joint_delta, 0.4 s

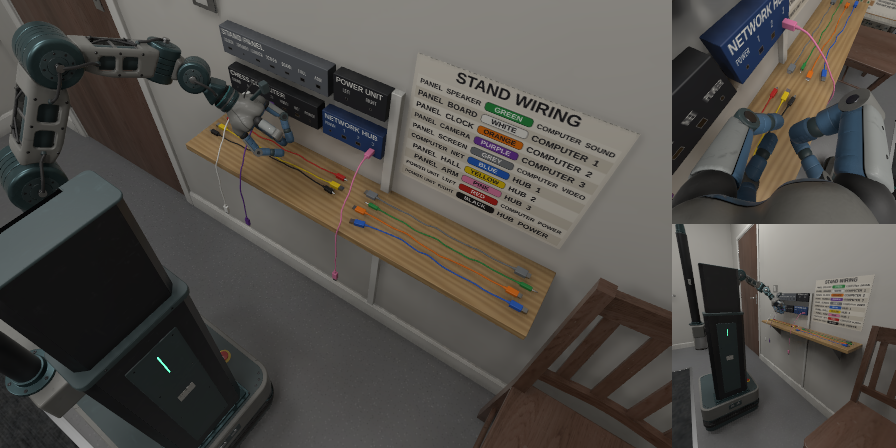R joints 32 70 26 99 35 17 162, -87 -554 916, -63 -36 -69, 8 85 -52, 21, tips 0 -13 158, 21 0 124, 0 26 158, -26 0 158. Torso joints 493. Base. Camera -701 50 1693, 36 -49 -80, -80 -60 0

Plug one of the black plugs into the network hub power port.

R597408671355583555594501t500500500i500500500m500500501r500500501 B500500500
